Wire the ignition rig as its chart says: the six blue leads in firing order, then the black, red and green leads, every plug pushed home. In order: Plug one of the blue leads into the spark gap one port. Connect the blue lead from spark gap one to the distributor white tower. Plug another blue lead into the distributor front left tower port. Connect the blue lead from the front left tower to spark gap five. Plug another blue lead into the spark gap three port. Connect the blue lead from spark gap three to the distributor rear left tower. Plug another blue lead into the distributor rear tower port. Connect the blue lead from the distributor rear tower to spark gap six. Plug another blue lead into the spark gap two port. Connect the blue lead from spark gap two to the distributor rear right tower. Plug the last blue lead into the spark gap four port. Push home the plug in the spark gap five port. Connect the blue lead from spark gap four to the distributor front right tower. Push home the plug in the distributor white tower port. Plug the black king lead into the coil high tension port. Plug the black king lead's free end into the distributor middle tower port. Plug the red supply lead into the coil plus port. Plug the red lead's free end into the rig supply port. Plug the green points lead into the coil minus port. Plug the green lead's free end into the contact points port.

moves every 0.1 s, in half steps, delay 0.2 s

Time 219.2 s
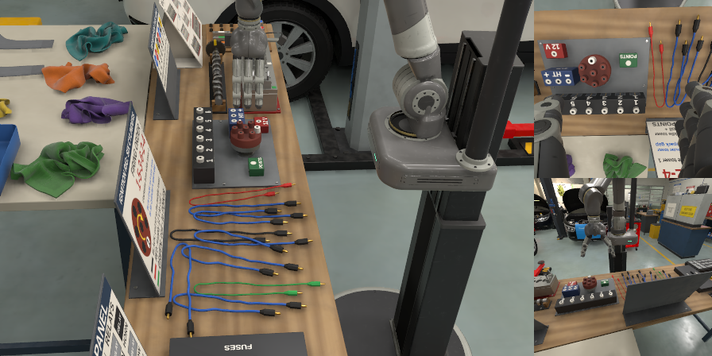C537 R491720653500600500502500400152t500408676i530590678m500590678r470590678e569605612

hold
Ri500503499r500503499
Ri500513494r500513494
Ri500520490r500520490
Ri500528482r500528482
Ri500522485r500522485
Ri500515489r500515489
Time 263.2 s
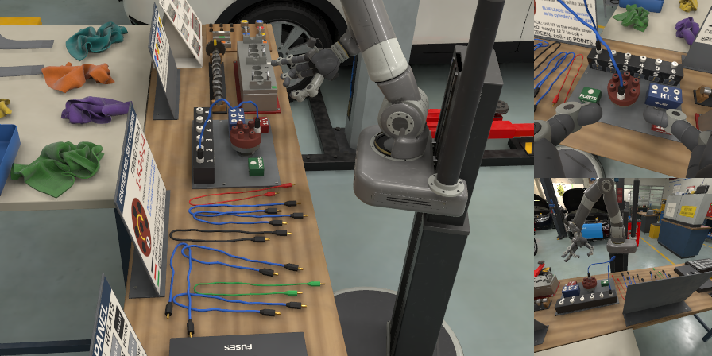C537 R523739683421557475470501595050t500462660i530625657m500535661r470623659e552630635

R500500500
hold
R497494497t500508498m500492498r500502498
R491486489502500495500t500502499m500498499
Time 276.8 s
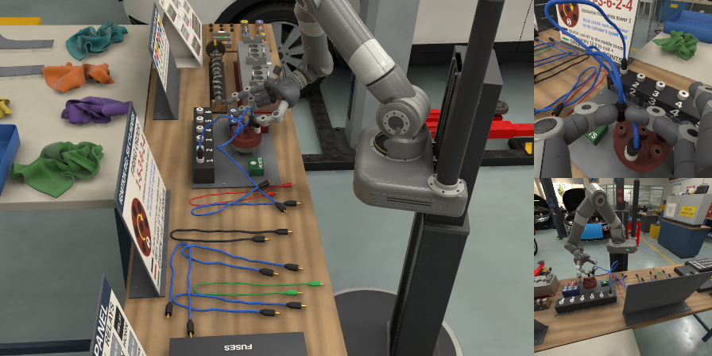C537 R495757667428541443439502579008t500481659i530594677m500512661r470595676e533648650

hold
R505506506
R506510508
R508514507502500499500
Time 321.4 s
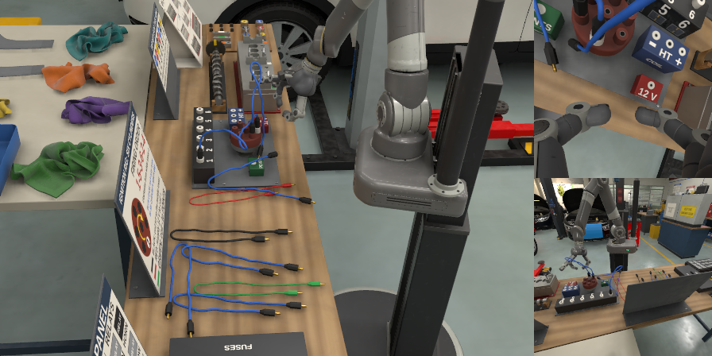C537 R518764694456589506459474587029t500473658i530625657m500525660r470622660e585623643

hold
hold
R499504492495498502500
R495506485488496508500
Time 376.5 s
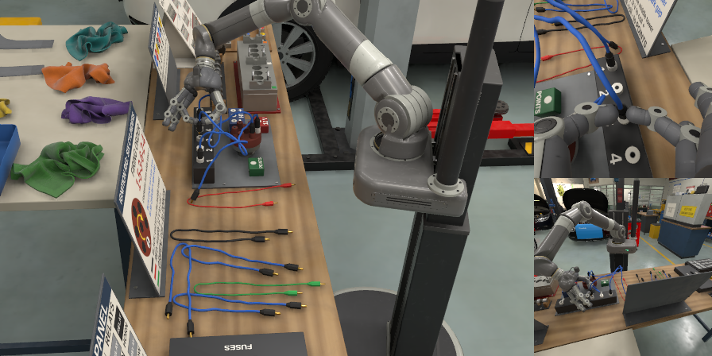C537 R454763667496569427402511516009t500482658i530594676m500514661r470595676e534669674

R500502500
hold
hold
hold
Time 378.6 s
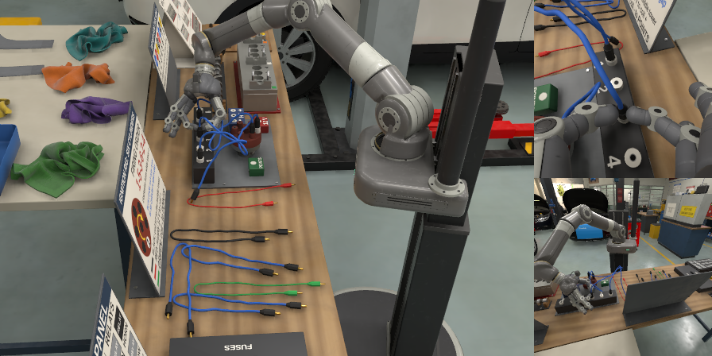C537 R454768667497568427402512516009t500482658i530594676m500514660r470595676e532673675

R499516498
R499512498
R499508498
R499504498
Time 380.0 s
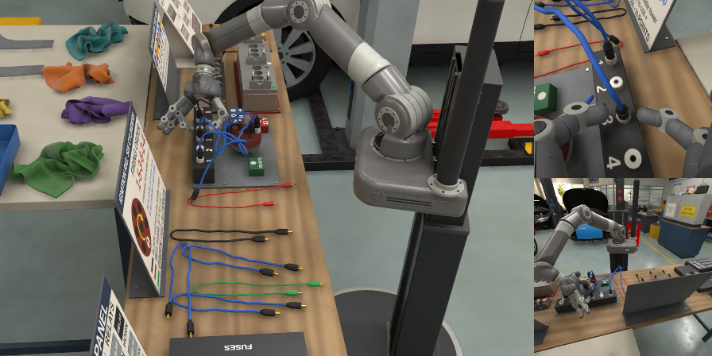C537 R454769666497568427402512515040t500467659i530616663m500531661r470619662e532674675

R498498501t500501500m500499500r500502498
R499492503t500502500
R499482507t500502500r500502498
R499470513t500502500r500503497
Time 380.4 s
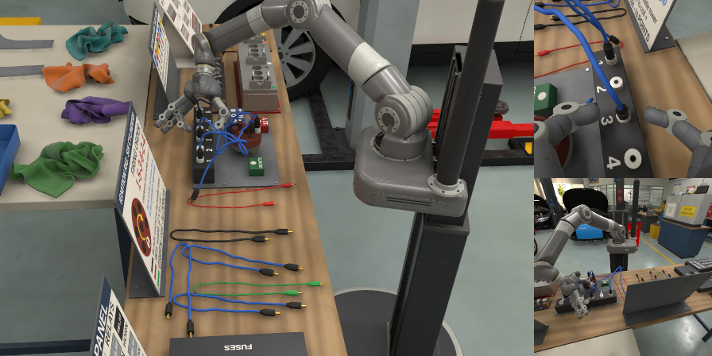C537 R454768666497568427402512515053t500460659i530624657m500536661r470623659e532673675

R501458522t500502500
R501446532t500502500
R502440543
R501436552
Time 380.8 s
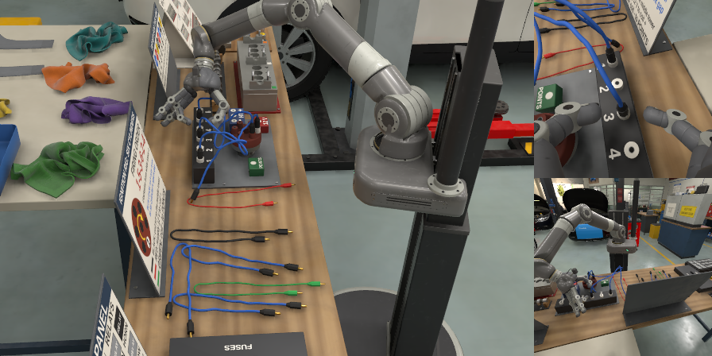C537 R454762669497568427402512515050t500462659i530624657m500536661r470622659e533672675

R501434556t500499500
R502434558t500499500
R503442551
R501460537
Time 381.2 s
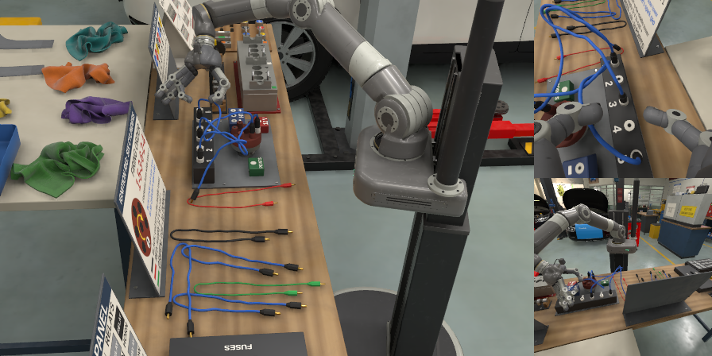C537 R455748680497568427402512515049t500463659i530624657m500536661r470622659e534673677

R500480520
R501492506
hold
hold
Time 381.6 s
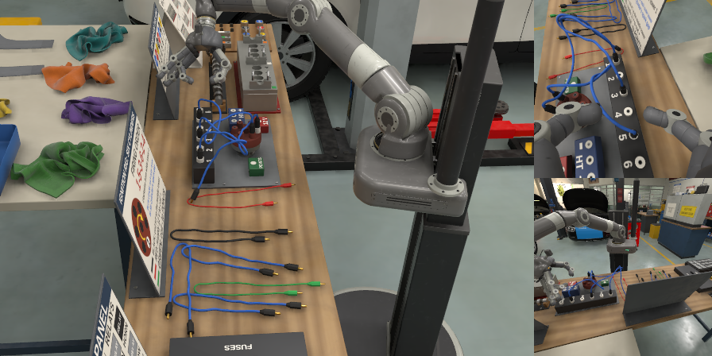C537 R455738689497568427402512515050t500462659i530624657m500536661r470622659e533678679

hold
hold
hold
R503496497502504499500t500503499m500497499r500502498
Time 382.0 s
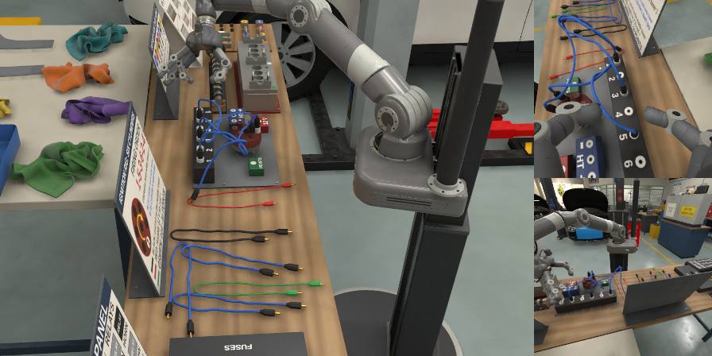C537 R455738689498568426402512515050t500462659i530624657m500536661r470622659e533679679

R505492491504512500500t500511499m500489499
R510484483508520499500t500504499i500499501m500494498r500501499
R515478476510528498500t500501499i500501500m500499499r500503497
R517476470511534500500t500505499m500496500
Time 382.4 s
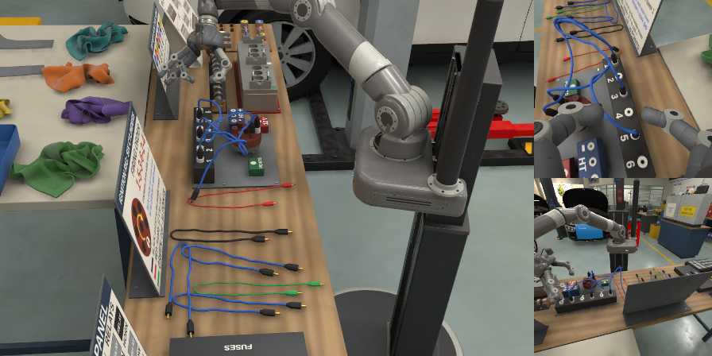C537 R455737688494569428403512521040t500467659i530624657m500530661r470621660e535674678

R517476470511536500500t500508498i500497503m500490497r500502498
R518474472512538497500t500504500i500499501m500497500r500504496
R516474471511536495500t500503499i500499501m500495498r500503497
R517474468511536495500t500507497i500496503m500490496r500500499
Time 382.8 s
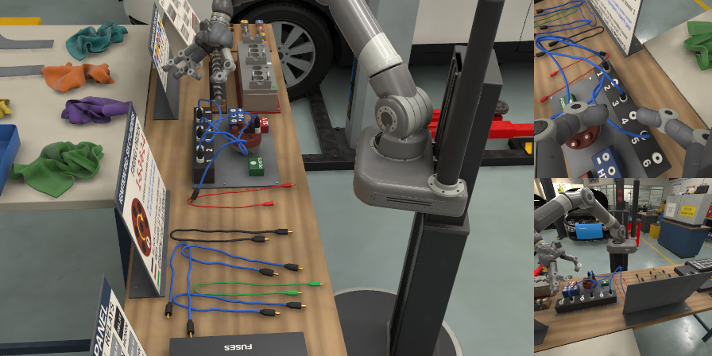C537 R459733682477575437412511546028t500472657i530624658m500524659r470620661e547652669

R517476468511536495500t500499500i500500499m500499500r500504496
R517474468508534494500t500503499i500498502m500494499r500502498
R514474467507534492500t500497502i500504497m500507504r500509492
R515476469509536491500
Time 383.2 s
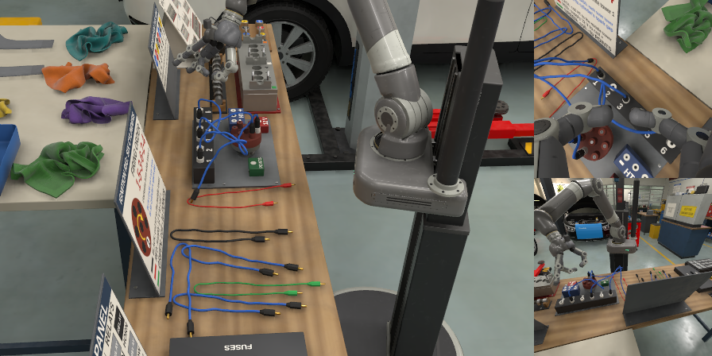C537 R462727675464580452428510569020t500475656i530621659m500519657r470618663e557635654

R514476467507534492500
R512480468506534493500r500504496
R508484470506536493500m500501500
R504490470505536491500
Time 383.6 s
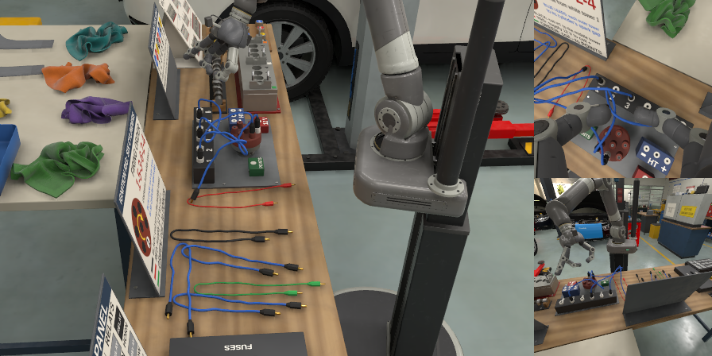C537 R465722669458584467450509586027t500473658i530624658m500524660r470623658e566626639

R500496467503536492500r500502498
R498500466502536495500r500503497
R499500468500536496500
R500498467500538496500
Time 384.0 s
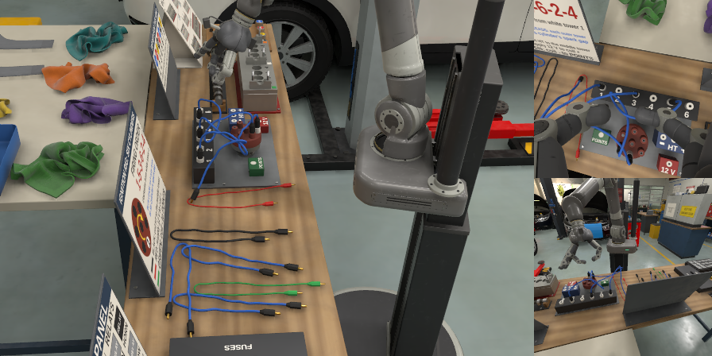C537 R466721662455587481477509597028t500473658i530624658m500525660r470621660e573621628

R499498468501538493500r500503497
R497498469499536494500
R497500469499536494500
R499500468499538494500r500503497
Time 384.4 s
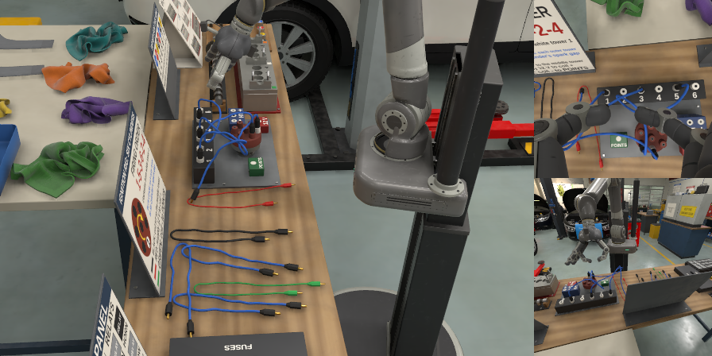C537 R465720655455589494506509599028t500473658i530624658m500525660r470620661e578619621

R498500466500538496500
R497500469498538496500r500503497
R497500469498538495500r500503497
R497500469498536495500r500506494
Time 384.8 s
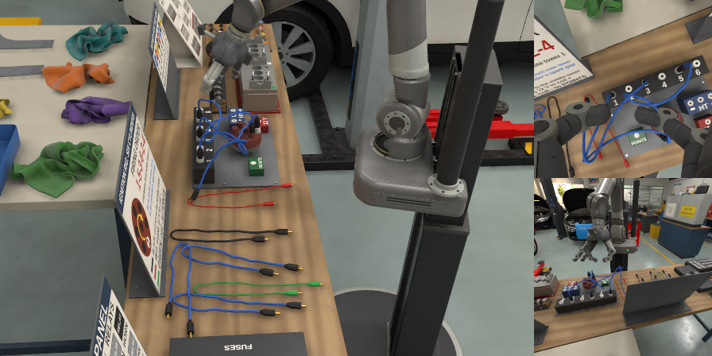C537 R465720648459591506534509594028t500473658i530624658m500525660r470619662e580619617

R497500469498536495500
R499500468496538495500
R497500469496538495500
R495500469497538497500
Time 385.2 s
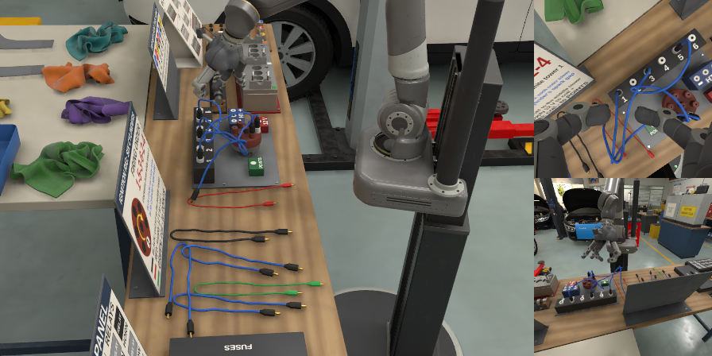C537 R465720642465593515559509580028t500473658i530624658m500525660r470618662e579619616

R497500469497536497500
R497500469496536495500
R497500469496538495500
R497500469495538498500
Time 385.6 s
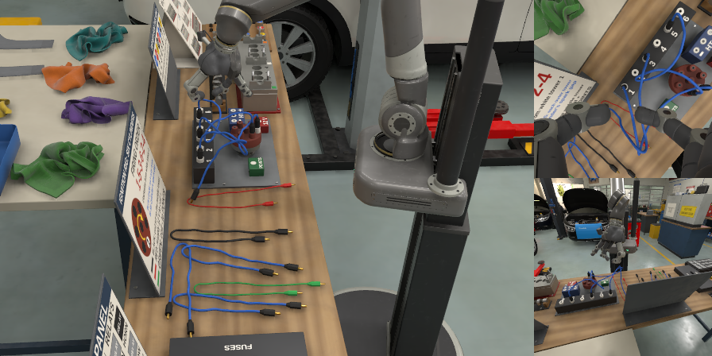C537 R464720635473594520579510560028t500473658i530624658m500525660r470619662e576619615

R498500470495536498500
R498500470495536498500
R496502471495536498500
R495500469495536498500
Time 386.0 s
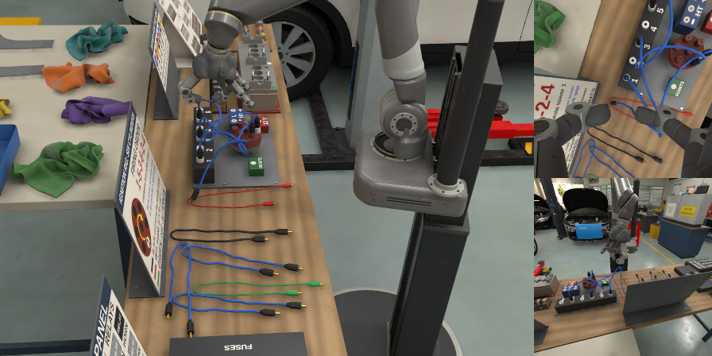C537 R464720628481595524593510534028t500473658i530624658m500525660r470619662e570620614

R498500472496534500500
R499500478496526500500
R499500487497516499500
R500502491497510499500
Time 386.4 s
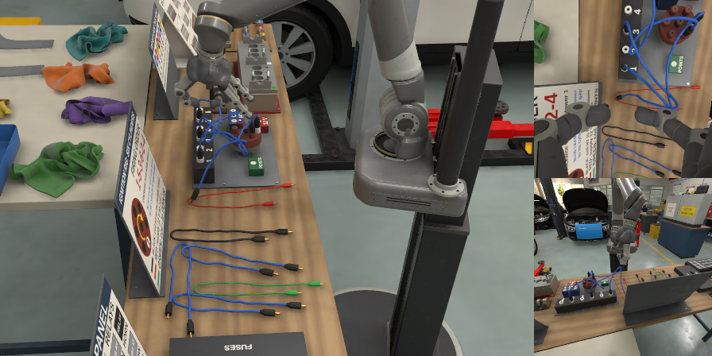C537 R463720622488596524599510508028t500473658i530624658m500525660r470619662e565622613

R499500492498510501500e495502485
R499498492498510501500e496502471
R500500489500510500500e495502465
R500502491500512500500e494504463
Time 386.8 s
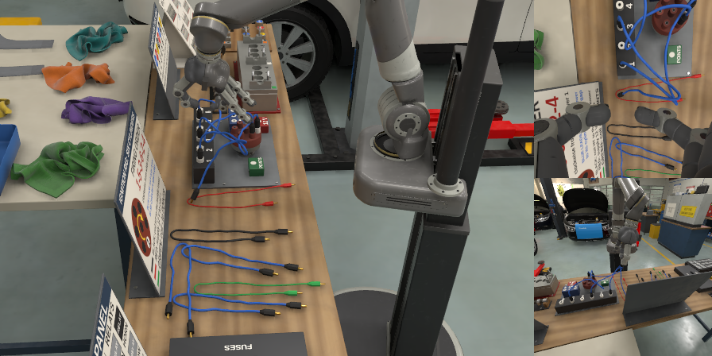C537 R463720620490597523599510498028t500473658i530624658m500525660r470619662e563622611

R500500491498514501500e495504460
R500500489498514501500e495506459
R499500487498512501500e494508457
R498502490497512499500e493510459
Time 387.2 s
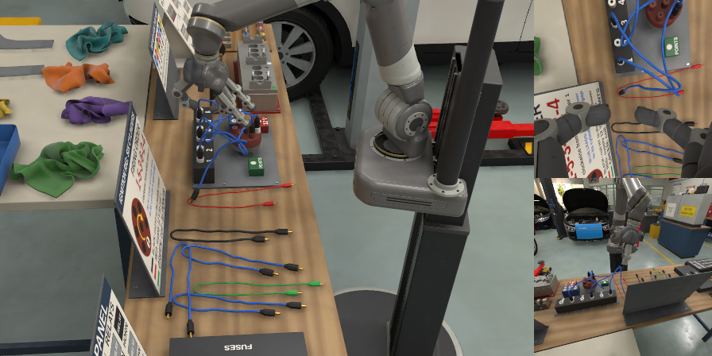C537 R463721618492597523599510489028t500473658i530624658m500525660r470619662e563623603

R498504490497514499500e489512457
R495520485498520501500e480520437
R489538476498524501500e471534416
R483560472500526500500e459550404
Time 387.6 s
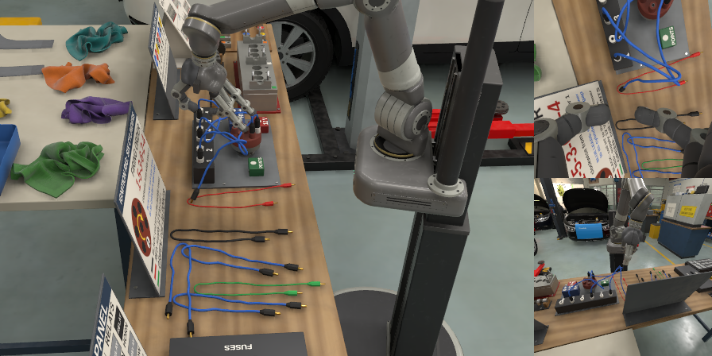C537 R463722615495597522597510478028t500473658i530624658m500525660r470619662e561625594

R480582474500526500500e447566401
R476596476500526500500e441578404
R476600476498526501500e442590410
R476600476498522501500e448592423
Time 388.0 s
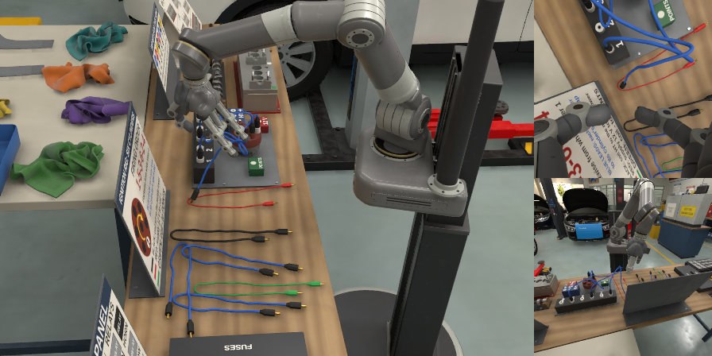C537 R459736609500598522590510459028t500473658i530624658m500525660r470619662e552636574

R478596479498518501500e452592438
R479588487498512501500e458588451
R480580496500506500500e466584458
R484560498e473566470
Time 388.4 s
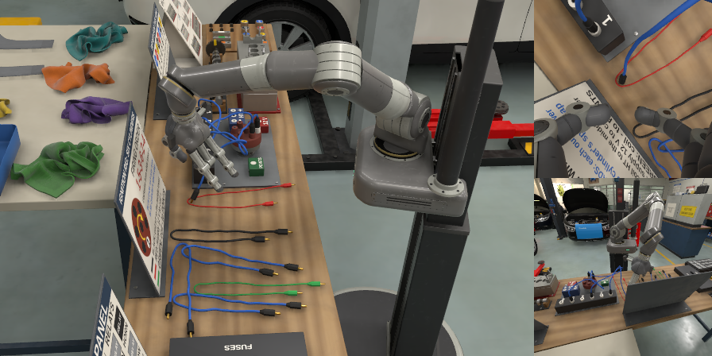C537 R454758604504598521583509444028t500473658i530624658m500525660r470619662e540656556

R489540500e486542482
R496520502499500503500e494520492
hold
hold
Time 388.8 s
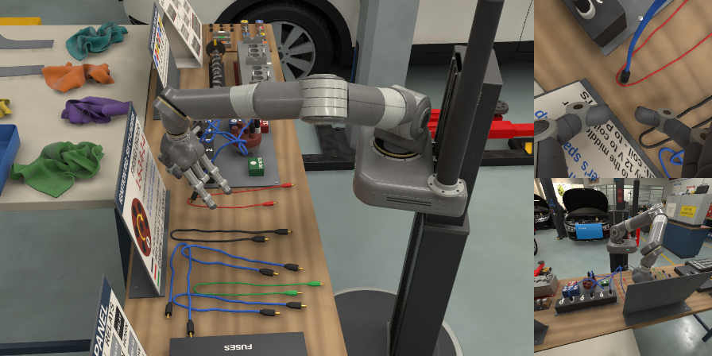C537 R451769603504598522582509443028t500473658i530624658m500525660r470619662e534671549

R500500500
R500502500
R502508505500502500500e498512495
R508518512500506500500e493532485
R513534518500510500500e490554478
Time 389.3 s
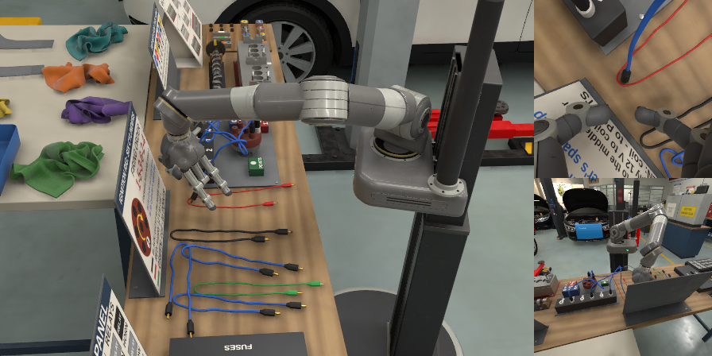C537 R451770603503598522581510443028t500473658i530624658m500525660r470619662e534672549

R515548524500514500500e488574473
R516552526502514499500e488574477
R515548524502510499500e490566483
R513538520500506500500e494552487
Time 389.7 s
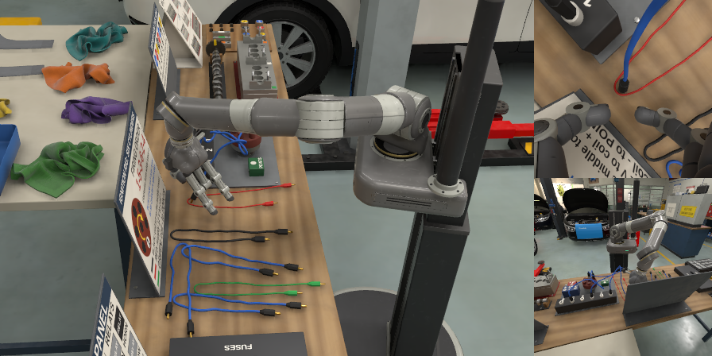C537 R453777607505598521577510437028t500473658i530624658m500525660r470619662e532683544

R511526515e498538490
R509516509
R504510505
R501506502
